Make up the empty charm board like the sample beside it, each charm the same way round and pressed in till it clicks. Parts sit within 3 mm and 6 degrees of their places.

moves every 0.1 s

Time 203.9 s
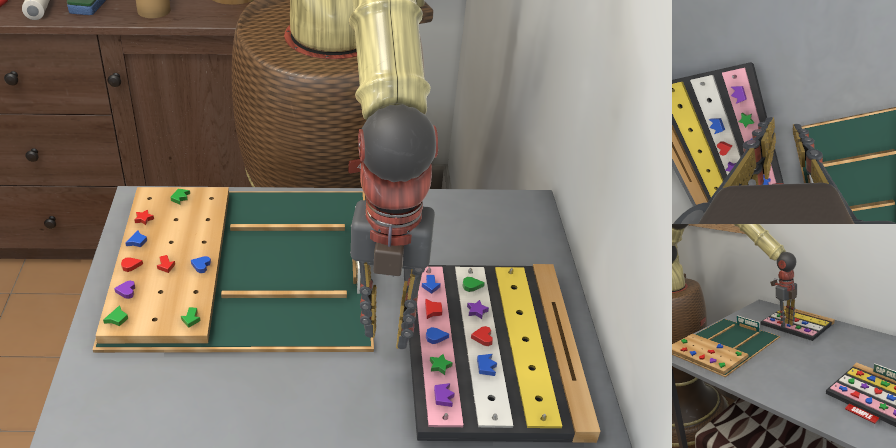C540 R516696437501600500402501518029e507573528

R446497511500506501500
R446498511500506501500
R446498511500507501500
R446499511500507501500
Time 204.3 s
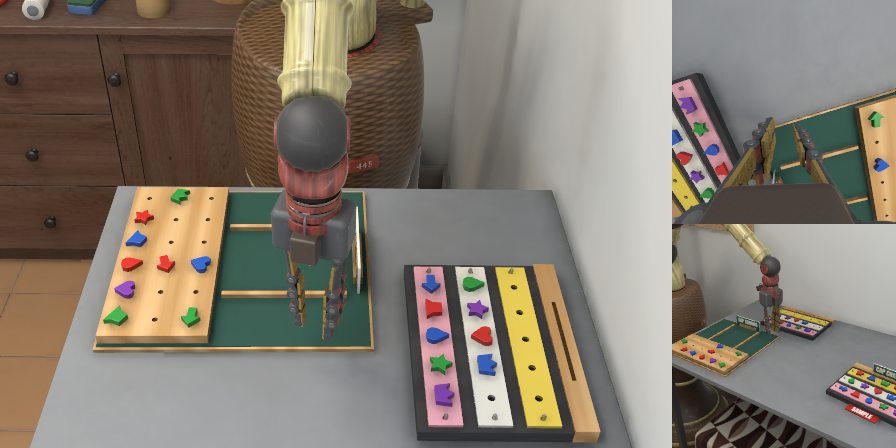C540 R493695441500600500404500527029e496570530

R446498510500507500500
R447498511500506500500
R447498511500506501500
R447498511500507501500
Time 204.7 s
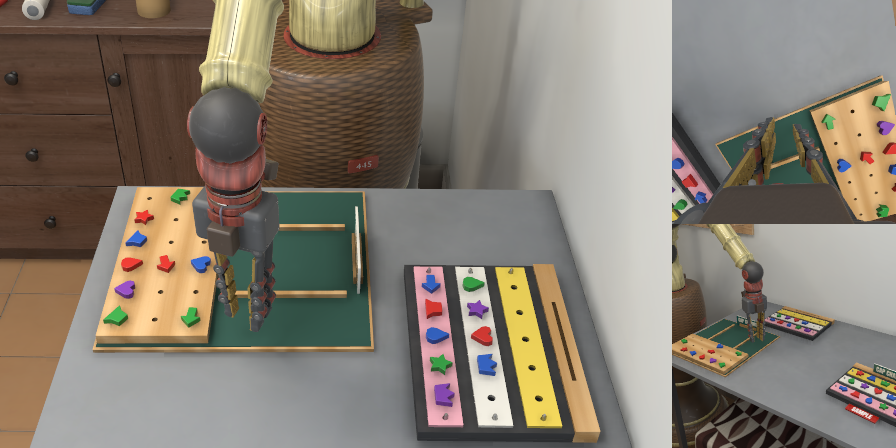C540 R470695445501600500407501536029e485569532

R447498511500507501500
R446498511500507501500
R447498511500506501500
R447498511500506501500
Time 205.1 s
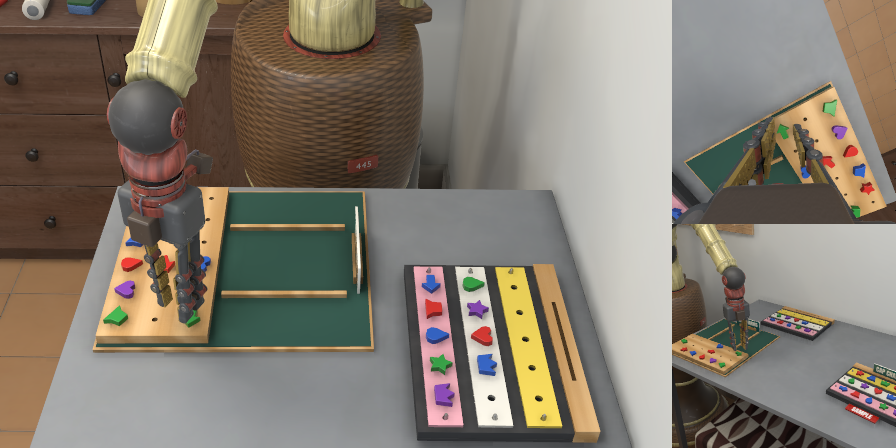C540 R447695449501600500411501545029e474571534

R451499510500507501500
R457501509500507500500
R469505507500505500500
R483510504500502501500
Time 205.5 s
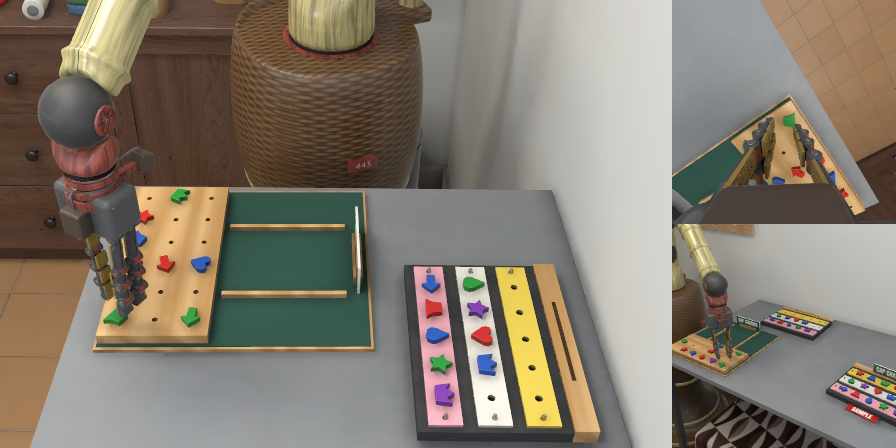C540 R430696452501600500415501552029e464574535

R494511503
R500505501
hold
hold
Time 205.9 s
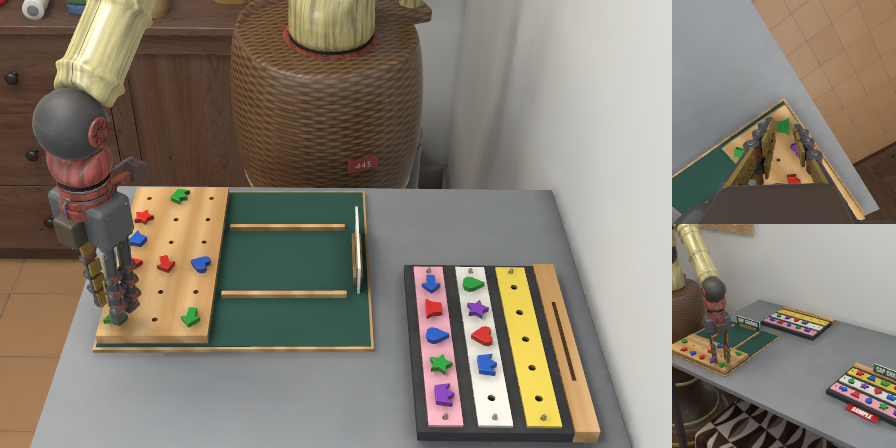C540 R427700452500600500415500553029e463575534

hold
hold
hold
R502498501
hold
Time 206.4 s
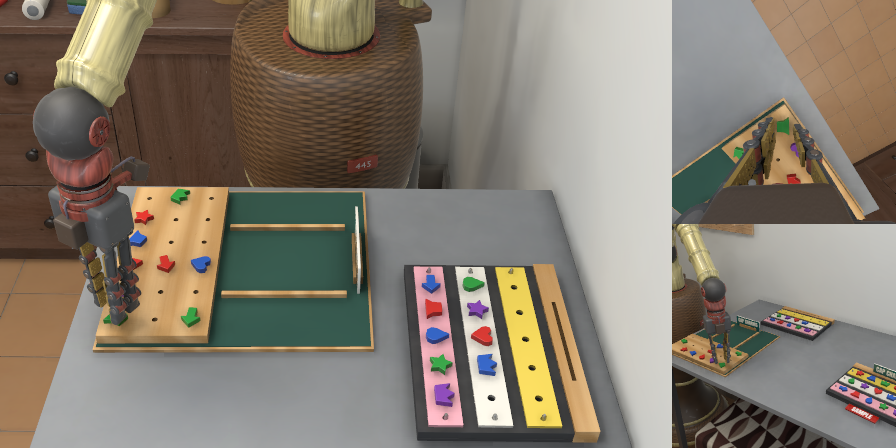C540 R427700452500600500415500553029e463575534

hold
R501498502
hold
R501499502
R501503501
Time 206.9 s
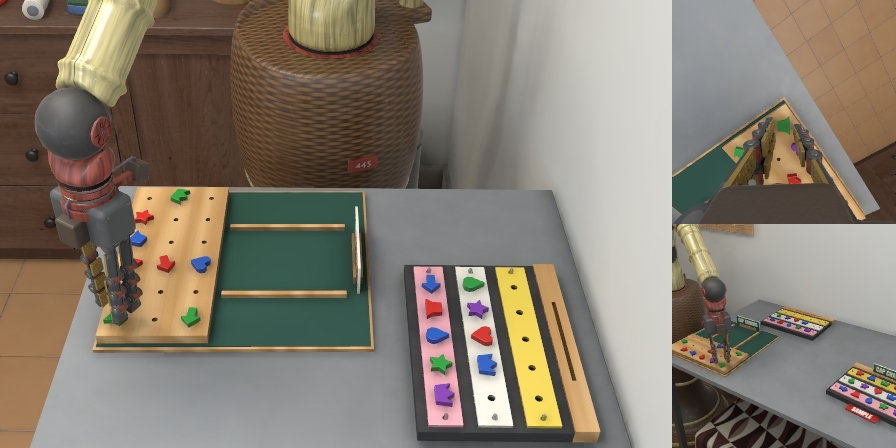C540 R427700452500600500415500553029e463575534

R500508501500501500500
R500510501
R500508501
R501503501
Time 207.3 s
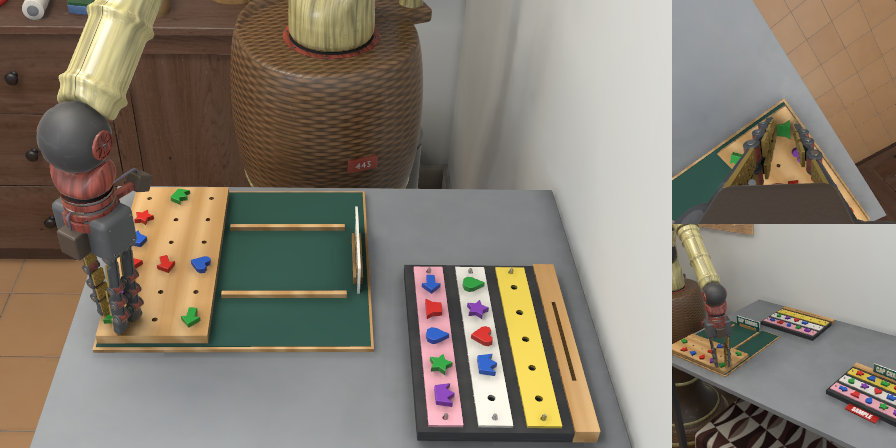C540 R427704452500600500416500554029e463578533

hold
hold
hold
R500498501500500500484
hold
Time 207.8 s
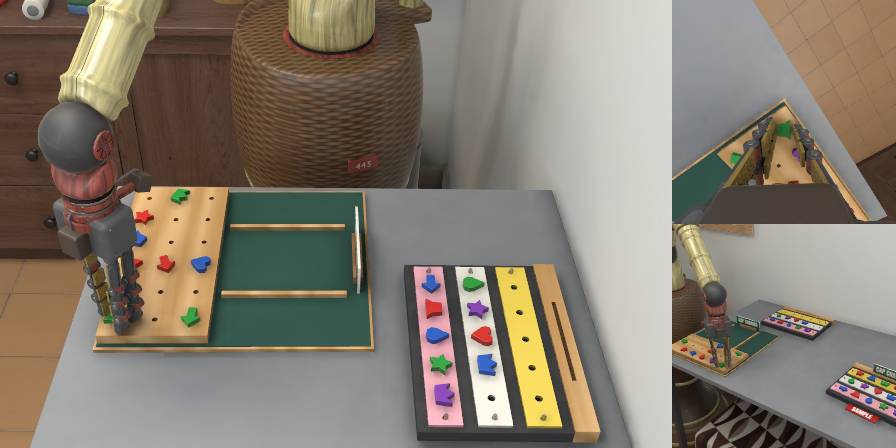C540 R427705452500600500416500554029e463578532

hold
R501498502
hold
hold
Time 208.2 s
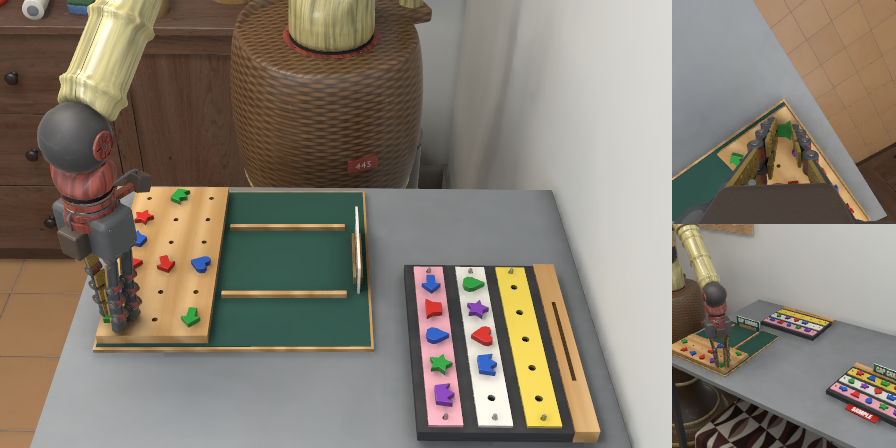C540 R427705452500600500416500554022e463578532

hold
hold
hold
R501496501
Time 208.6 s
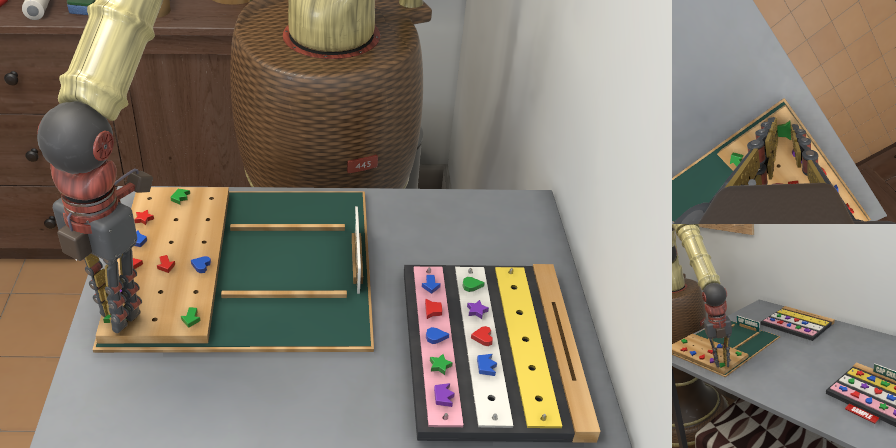C540 R427705452500600500416500554021e463578532

R501493501
R501483501
R505474500500498500500
R520470496500496500500
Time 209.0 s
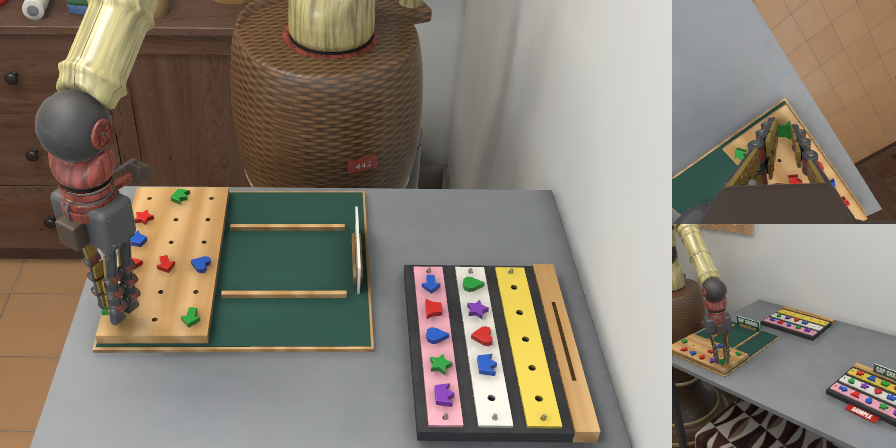C540 R428699452500600500415500553021e464575534

R537474492500494500500
R550484487500493500500
R555493486500493500500
R556498486500494500500
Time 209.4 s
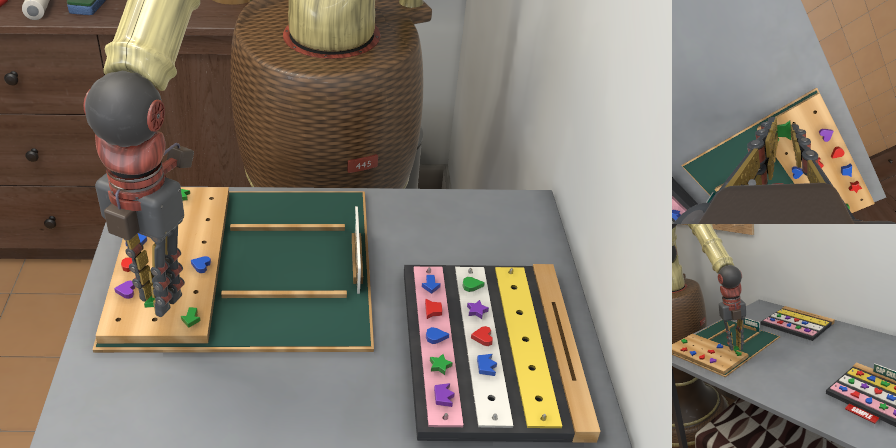C540 R447692447499600500410499545021e474570534

R555498486500494499500
R555498487500493499500
R556498487500493499500
R556498486499493500500
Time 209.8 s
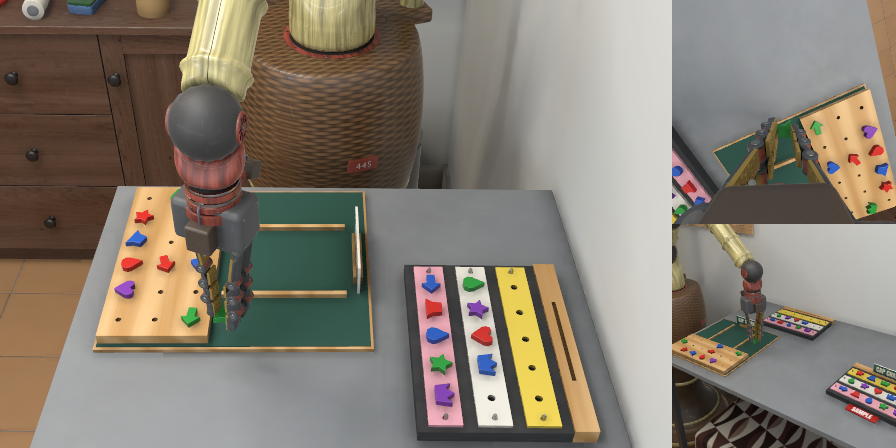C540 R470692441500600501407500536021e485571530

R556498486499493500500
R556498486500493499500
R556498486500493499500
R556499486500493499500
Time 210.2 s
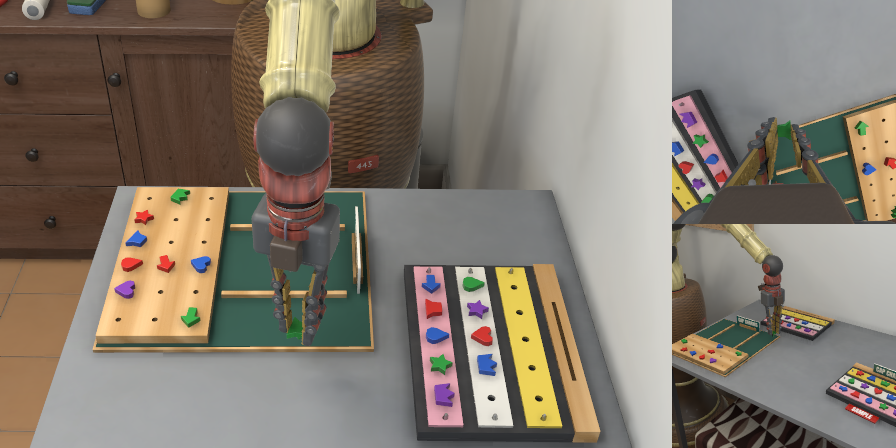C540 R493692434500600500403499526021e496573527

R556499487499493499500
R556498486499494500500
R556497486499494500500
R556498487500493499500
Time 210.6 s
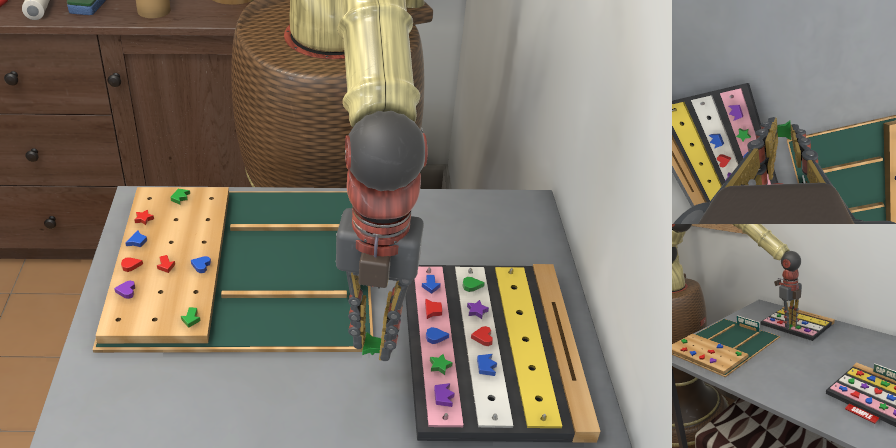C540 R517692428499600500401499517021e508578523

R556498486500493499500
R555499486500493499500
R554500486499493500500
R548504489499493499500
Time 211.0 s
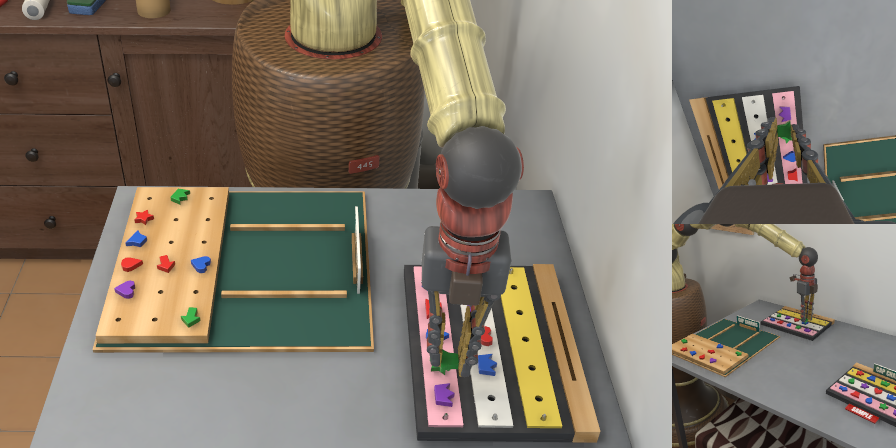C540 R540693422499600501400499507021e519586518

R539509491499494499500
R522515496
R508516499
R500511501
